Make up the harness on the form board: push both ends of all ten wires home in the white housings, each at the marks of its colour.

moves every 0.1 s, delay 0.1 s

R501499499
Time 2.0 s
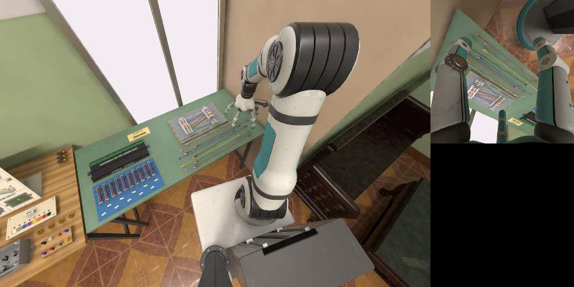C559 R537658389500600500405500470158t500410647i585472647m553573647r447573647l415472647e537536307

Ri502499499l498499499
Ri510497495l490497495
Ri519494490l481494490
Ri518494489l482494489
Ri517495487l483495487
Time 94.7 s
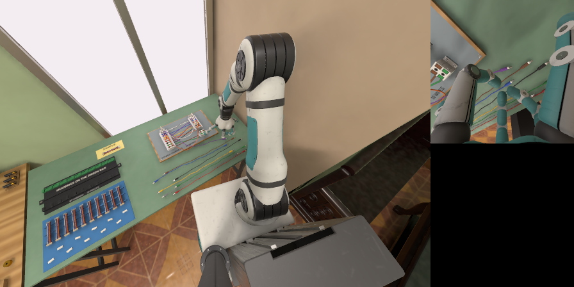C559 R514693385500600499546500411017t500483633i613463629m510513633r490513633l387463629e526548328

R501535499499499503500
R501536498499499503500
R501528498499500502500
R501517499
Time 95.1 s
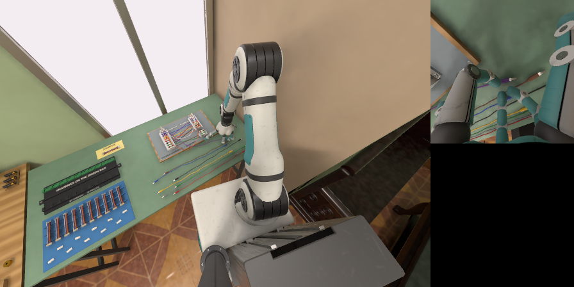C559 R514709385496600497547499411017t500483633i613463629m510513633r490513633l387463629e526557337

R500508500
hold
R500502500i501500500
hold
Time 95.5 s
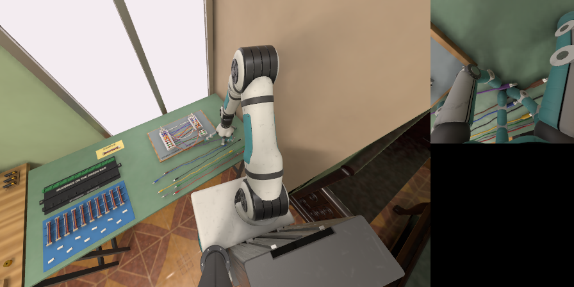C559 R514710385496600498546500411016t500484632i614463628m509513632r490513633l387463629e525558339

Rt500501501i499500501m499499501r501499500
Rt500504501m498496501r503496500
Rt500504501
Rt500504500m498496500r503496500
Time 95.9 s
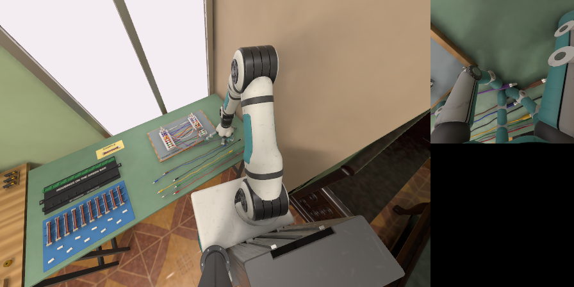C559 R514710386496600498546500411009t500488632i614463628m507510632r492510633l387463629e525558339

Rt500499500m501500500r503496500
Rr503496500
Rt500500501m500500501r501500500
Rt500503498i497501503m498498499r501499498l501501502
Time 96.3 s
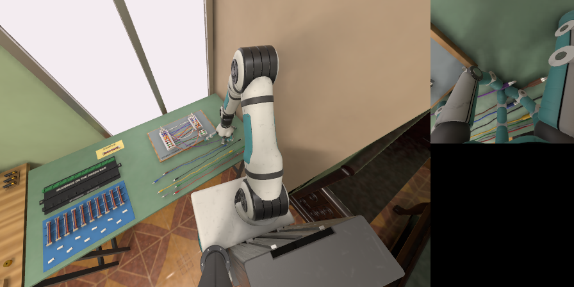C559 R514710386496600498546500411006t500488632i614463628m508510632r494507632l387463629e525558339

Rt500506497i494502505m497496498r502498497l504502504
Rt500507496m496495497r504496496l506502505
Ri494502505l506502505
Rl506502505
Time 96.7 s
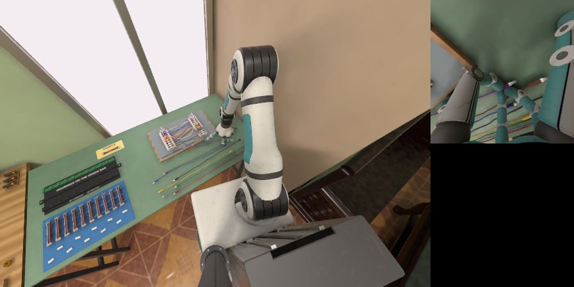C559 R514710386497600498546500411004t500490631i613463628m507509631r494507632l393465634e525558339

Ri494502505l506502505
Rl506502504
Rl506502504
Ri494502505l506502504
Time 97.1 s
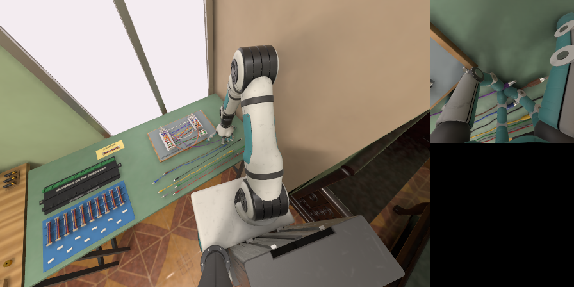C559 R514710386496600498547500411004t500490631i612464629m507509632r494507632l397467637e525558338

R500493498500497502500l507502504
R498478497502492502500
R495463497504485503500i494502505m496495496r504495496l507502504
R492453497506478504500i494502505l506502503
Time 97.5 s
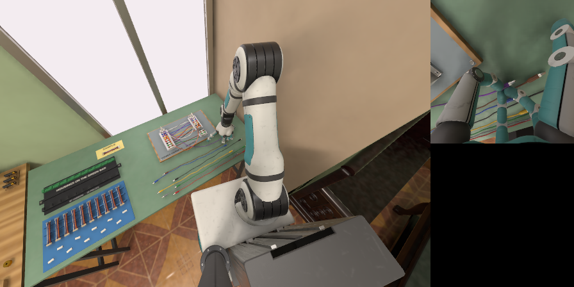C559 R513702385494600501557504418004t500490632i607466634m507509632r494507632l404469642e526552332

R490457496506473505500i494502504l506502503
R487471495505467506500t500506496i494502504l505501502
R485485494504464506500i493502504
R484493494503463506500
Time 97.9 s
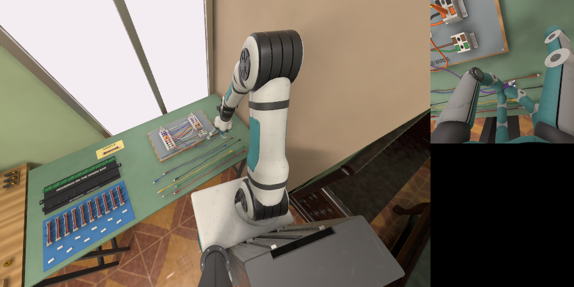C559 R507688383484599504587516453004t500491632i599468639m507509632r494507632l411471644e528544322

R483496493502462506500i495501503
R483497493502462507500
R483497494501462507500i496501502
R484497494500462507500i496501502
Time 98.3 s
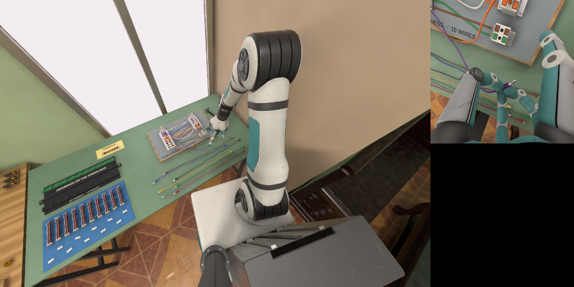C559 R498687380475597493595526515004t500491632i593470642m507509632r494507632l411471645e527545323

R483500495498463506500
R482506497497465505500
R484515500496472504500i498501502
R489525504495485501500
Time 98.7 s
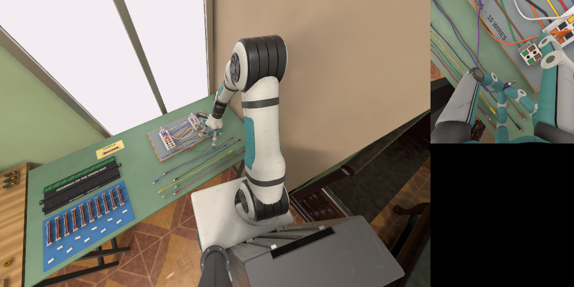C559 R491690379475594478579533552004t500491632i591470644m507509632r494507632l411471645e523551331

R494531507495495498500
R496530508496499497500
R497522506
R499510503
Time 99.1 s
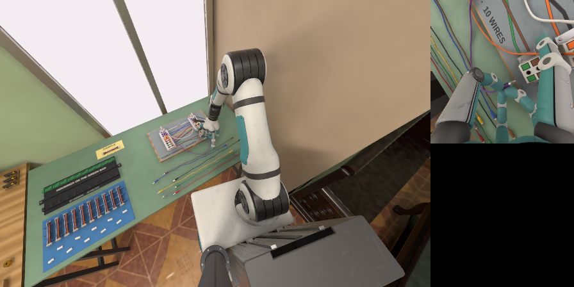C559 R489703381479593471577534554004t500491632i590471645m507509632r494507632l411471645e518562340

R501501500500501500500
hold
hold
R498501504
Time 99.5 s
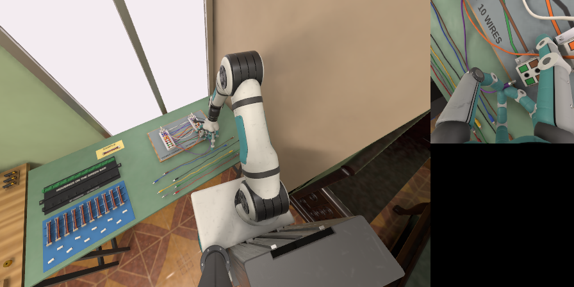C559 R489703382479593471577534553004t500491632i590471645m507509632r494507632l411471645e518563341

R496503508
R496500506
R497494502
R498491502
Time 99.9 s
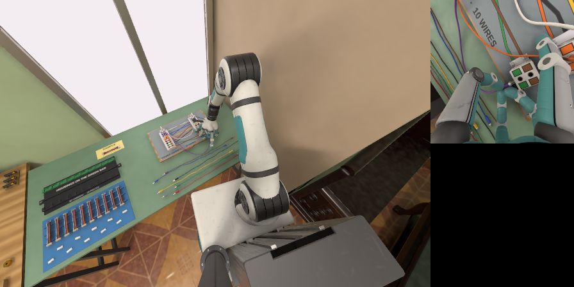C559 R487703384479593471577534553004t500491632i590471645m506509632r494507632l411471645e517564342

R499491503
R499492504t500504497m498496497r504497497l499500500
R499492505t500503498i504499498m499497497r503498498l495499498
R499493506i507498496m499496497l493498497
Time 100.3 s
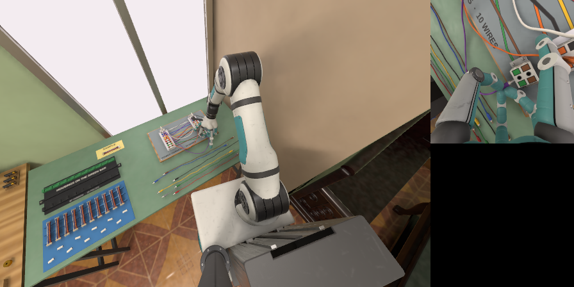C559 R486700385480593470577534553005t500490632i590471645m505511633r493507633l409470644e517563341

R498494506t500504497m498495496r504497497
R499495506
R500495505t500505496i501500500m497496497r505496496l500501500
R500496504t500506496i498501501r505495496l502501501
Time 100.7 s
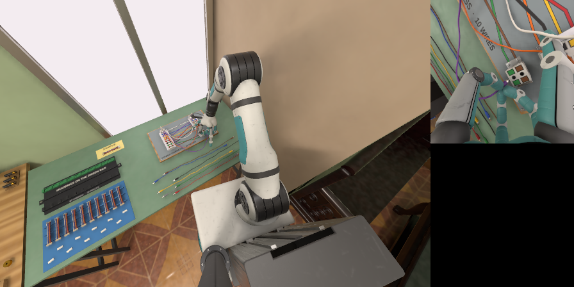C559 R486698387479593471577534553003t500490632i596469642m506507631r493508633l404469642e518563341

R500497504t500506495i496501502m497497497r505495495l503501502
R499498504t500507495r505494495l504501502
R499498505i497501502l504501502
R499498504
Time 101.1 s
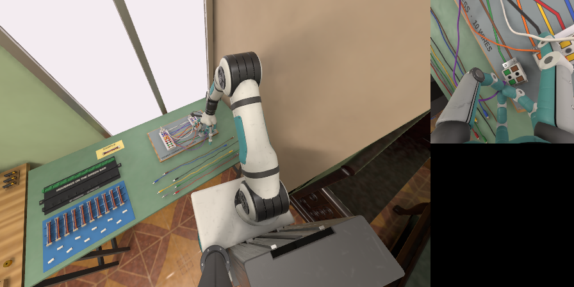C559 R485698390479593471577534553002t500491633i592470644m505505630r493508633l408470644e517564341

R501496502501500500500
R505485494502500499500
R509471486504500497500
R511462482505500495500
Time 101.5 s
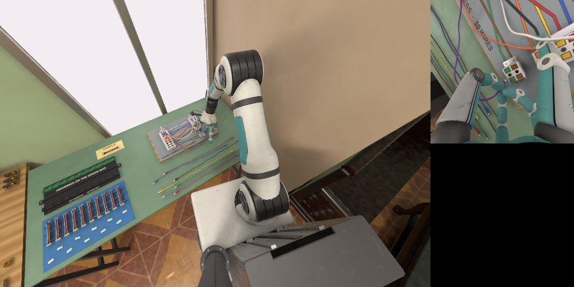C559 R486691387481595474578530555002t500491633i590470645m505505630r493508634l410471645e518558336

R509460484506500494500
R499464500508500493500
R487470518509500491500
R478483534508500492500
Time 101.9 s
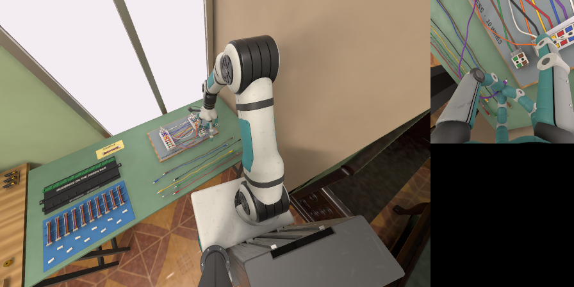C559 R486676388492599485581515557002t500491633i590470645m505505630r493508634l410471645e518548325

R473494543505500495500
R471500546504500496500
R471500546504500496500
R472500544504500497500
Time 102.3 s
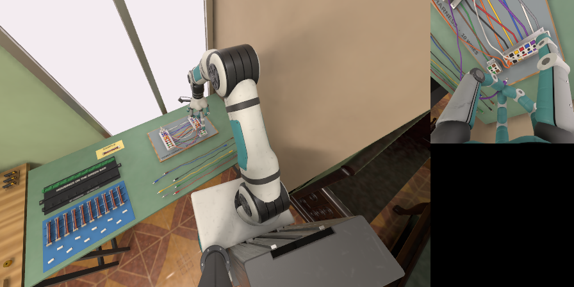C559 R474675408500600492581505558002t500491633i590470645m505505630r493508634l410471645e510559334

R474504542504500497500
R482520529500500496500
R491535513496500495500
R494536501496500496500
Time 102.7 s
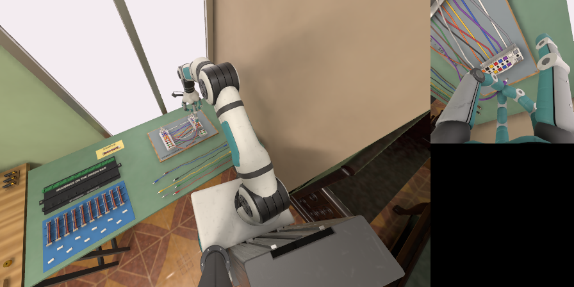C559 R465683421506599491582500558002t500491633i590470645m505505630r493508634l410471645e502576344

R493528496498500498500
R496514496
R500504498500500500500
hold
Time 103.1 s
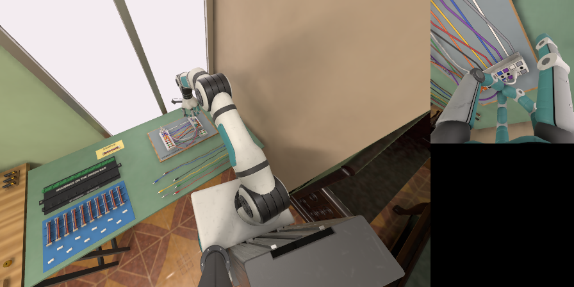C559 R463691420508599489582500558002t500491633i590470645m505505630r493508634l410471645e500582346

hold
R499504500
R497509500
R498510500
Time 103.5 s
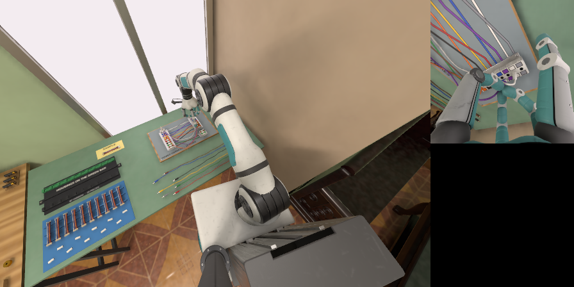C559 R462694420508599489582500558002t500491633i590470645m505505630r493508634l410471645e499584346

R500506500
R501503502
R501501504
R501501505
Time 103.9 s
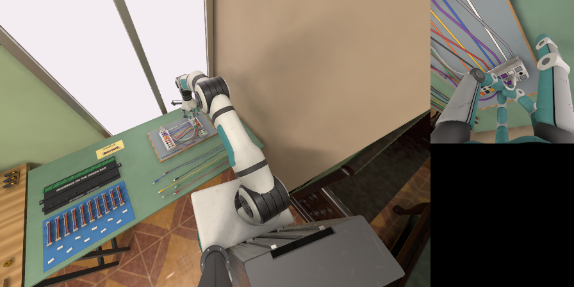C559 R462695421508599489582500558002t500491633i590470645m505505629r493508633l410471645e499587348

R501501505
R501501504
R501501504
hold
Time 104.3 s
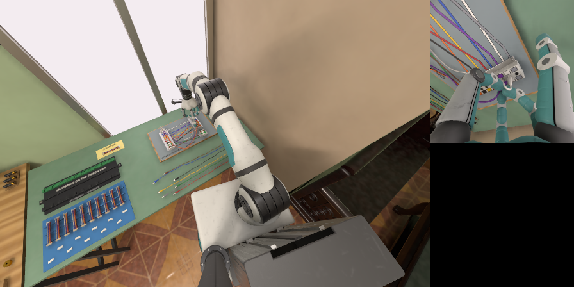C559 R461695423508599489582500558002t500491633i590470645m505505630r493508634l410471645e499589348

hold
hold
R502503500t500511490i502500499m494495495r509489490l498499499
R502505499t500517484m491490490r512484484
R502507499t500519482i500500499m490488488r514483482l499500500
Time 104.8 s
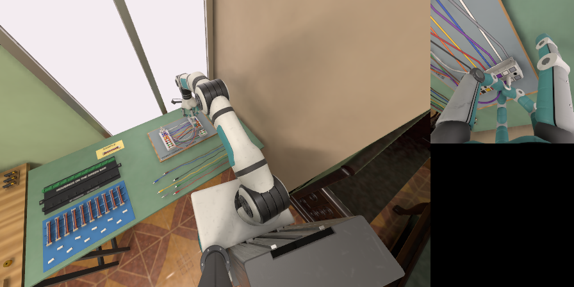C559 R461695423508599489582500558002t500491632i591470645m505505630r493508634l409470644e499589349

R502509499t500519481i499500500m490488487l501501501
R502511499i498500501l502501501
R502513499
R502514498
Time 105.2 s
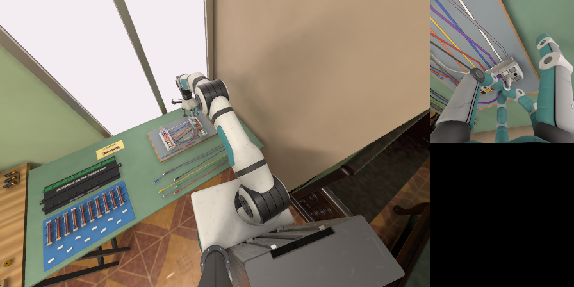C559 R461696424508599489582500558002t500491632i590470645m505505630r493508634l409471645e498590349

R502513498
R502513498
hold
hold
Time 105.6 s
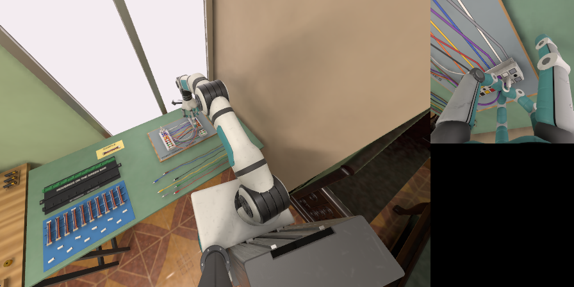C559 R461697424508599489582500558002t500491632i590471645m505505629r492509633l410471645e498590350

R502511498t500517484i502500499m492490490r513484484l499500499
R501510498t500508491i511497494m497497496r507492491l490497494
R501507498t500497498i518494488m502505502r501501497l487496492
R501505498t500493501i515495490m505508504r498504500l483494489
R501503498t500493502i512496491m506509505r498505501l485495489
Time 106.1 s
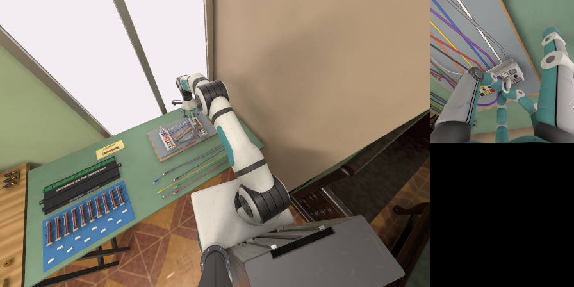C559 R462698423508599489582500558007t500488631i605466636m505508629r492511632l397467637e498590349

Rt500493503i508497493m505506504
Rm503503502r500501500
Rt500499501m500500501
Rt500501500i504499497
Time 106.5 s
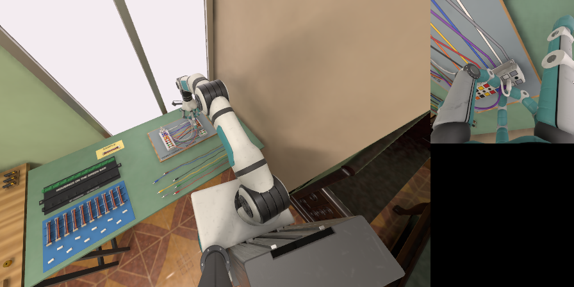C559 R462698422508599489582500558018t500482633i610464632m510514633r491513633l388464630e499590348

Ri503500498m499499500
Rt500501499i502500498
R502499499i501500499
Rt500501500
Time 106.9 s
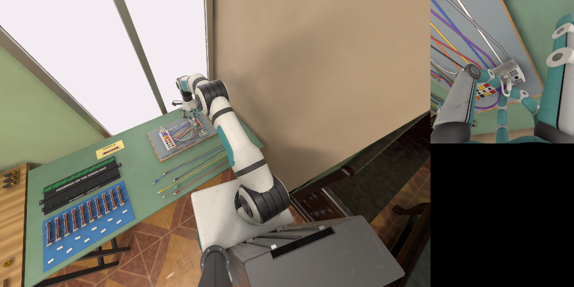C559 R462698422508599489582500558016t500483632i612464630m509513633r491513633l387464629e499590348

hold
hold
R502482499503500502500
R502465499505501504500
R504452497507502505500
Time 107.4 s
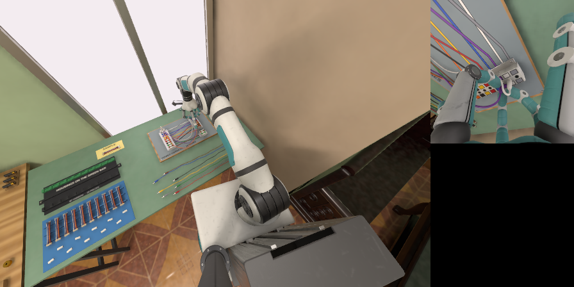C559 R462693422506599492582500558016t500484633i613464629m509513633r491513633l387464629e501582345

R510453494507506505500
R526467485505517503500
R542487475502529501500
R550498470500535500500
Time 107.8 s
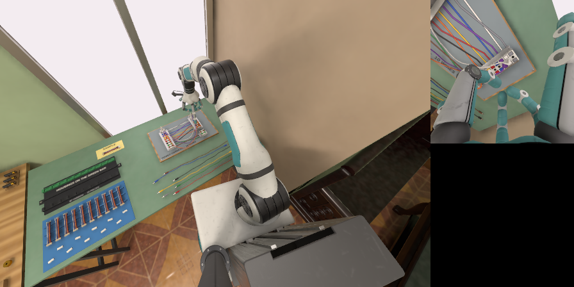C559 R470678418500600500591500541016t500484633i613464629m509513633r491513633l387464629e509562337

R552501470500537500500
R551502470500537500500
R551502470500537500500
R551502470499537500500
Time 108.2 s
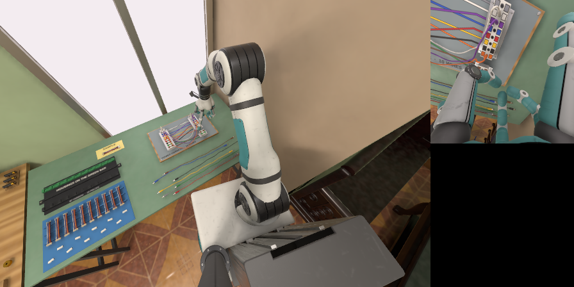C559 R491678405500600500599500487016t500484633i613464629m509513633r491513633l387464629e519551329

R551503470499536499500
R551505470499536499500
R549510471500535500500
R542522475500529500500
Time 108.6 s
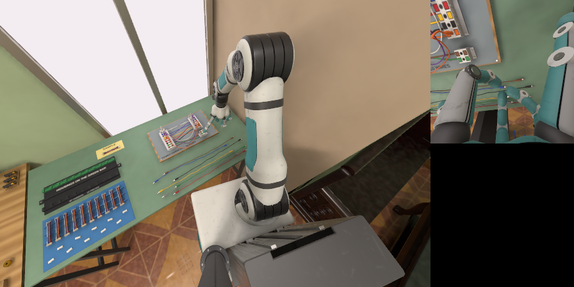C559 R513681393500600500577500436016t500484633i613464629m509513633r491513633l387464629e528544323

R533533480499521499500
R523534486499514499500
R516527491500509499500
R508515494
